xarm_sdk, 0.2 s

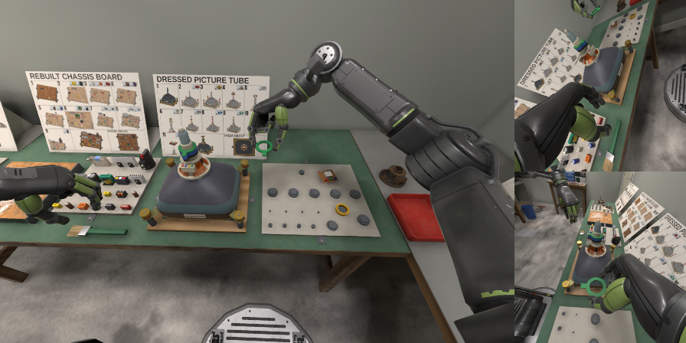R 483 -2 218, -48 13 -87, 26 97 0, 25, tips 15 18 124, 15 72 126, 6 44 67, -10 42 60, -21 40 54. L 305 390 169, 1 1 -100, -70 71 0, 41, tips 15 -19 124, 24 -75 125, 7 -75 125, -10 -40 66, -22 -40 59. Base. Head 2 47. Camera 101 4 526, 68 2 -73, 3 -100 0
right.set_servo_cartesian([482.7, -2.1, 218.4, 179.7, -29.5, 165.3])
right.set_gripper_position(221)
right.move_thumb(15.4, 18.0, 124.5)
right.move_index(15.0, 72.2, 125.7)
right.move_middle(6.1, 43.7, 67.4)
right.move_ring(-9.6, 41.6, 59.9)
right.move_little(-21.5, 40.3, 54.1)
left.set_servo_cartesian([305.1, 389.7, 168.7, -180.0, 0.6, -135.5])
left.set_gripper_position(363)
left.move_thumb(14.8, -19.1, 124.3)
left.move_index(23.6, -75.0, 125.3)
left.move_middle(6.7, -75.1, 125.1)
left.move_ring(-10.0, -39.9, 65.7)
left.move_little(-21.6, -39.6, 59.2)
base.move(0.0, 0.0, 0.0)
head.move(1.8, 47.0)

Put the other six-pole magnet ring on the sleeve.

right.set_servo_cartesian([479.4, 40.6, 249.3, 179.5, -29.5, 165.3])
right.set_gripper_position(85)
right.move_thumb(15.6, 22.0, 124.2)
right.move_index(15.2, 67.8, 125.1)
right.move_middle(6.1, 43.7, 68.0)
right.move_ring(-9.9, 41.2, 60.0)
right.move_little(-21.0, 40.2, 54.2)
left.set_servo_cartesian([305.0, 389.7, 168.8, -179.9, 0.6, -135.5])
left.move_thumb(14.8, -18.9, 124.3)
left.move_index(23.5, -75.1, 125.2)
left.move_middle(6.7, -75.2, 125.1)
left.move_little(-21.6, -39.7, 59.0)
